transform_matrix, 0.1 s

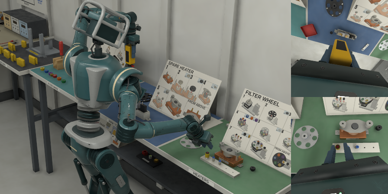R 268 -538 88, 63 1 -78, 17 -98 13, 26. L 327 127 344, 1 0 -100, 6 -100 0, 42. Base. Camera -1164 -1773 1193, 59 69 -42, 77 -64 1
right matrix: 0.757 0.173 0.630 0.268 0.215 -0.977 0.009 -0.538 0.617 0.129 -0.776 0.088; gripper: 0.026
left matrix: 0.998 0.064 0.008 0.327 0.064 -0.998 -0.004 0.127 0.007 0.004 -1.000 0.344; gripper: 0.042
base: 0.000 0.000 0.000

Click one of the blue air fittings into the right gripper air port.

right matrix: 0.729 0.063 0.681 0.253 0.077 -0.997 0.010 -0.586 0.680 0.045 -0.732 0.072
left matrix: 0.998 0.064 0.008 0.327 0.064 -0.998 -0.003 0.127 0.007 0.004 -1.000 0.345; gripper: 0.032
